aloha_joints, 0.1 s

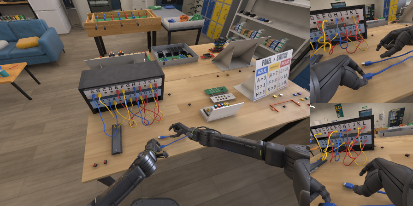R joints 45 50 -89 95 5 -5 113, 470 -93 56, -8 74 -67, 99 10 0, 17, tips 13 19 104, 13 60 105, 5 36 62, -8 33 55, -17 33 50. L joints -3 12 -47 106 -24 -57 88, 398 -28 30, 19 -50 -85, -94 -35 0, 2, tips 12 -29 104, 14 -48 106, 6 -38 53, -8 -34 48, -18 -34 44. Torso joints 871. Base. Head 0 48. Camera 131 -2 690, 67 0 -75, 0 -100 0
[-0.056, 0.209, -0.822, 1.852, -0.417, -0.989, 1.535, 0.02, 0.012, -0.029, 0.104, 0.014, -0.048, 0.106, 0.006, -0.038, 0.053, -0.008, -0.034, 0.048, -0.018, -0.034, 0.044, 0.777, 0.867, -1.556, 1.654, 0.083, -0.081, 1.979, 0.21, 0.013, 0.019, 0.104, 0.013, 0.060, 0.105, 0.005, 0.036, 0.062, -0.008, 0.033, 0.055, -0.017, 0.033, 0.050, 0.871, 0.000, 0.000, 0.000, -0.001, 0.839]

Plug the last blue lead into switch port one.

[-0.072, 0.199, -0.822, 1.857, -0.438, -1.002, 1.546, 0.00, 0.015, -0.046, 0.098, 0.016, -0.031, 0.099, 0.006, -0.038, 0.053, -0.008, -0.034, 0.048, -0.018, -0.034, 0.044, 0.779, 0.866, -1.557, 1.653, 0.083, -0.080, 1.979, 0.21, 0.013, 0.018, 0.104, 0.013, 0.060, 0.105, 0.005, 0.036, 0.062, -0.008, 0.033, 0.055, -0.018, 0.033, 0.050, 0.871, 0.000, 0.000, 0.000, -0.001, 0.839]
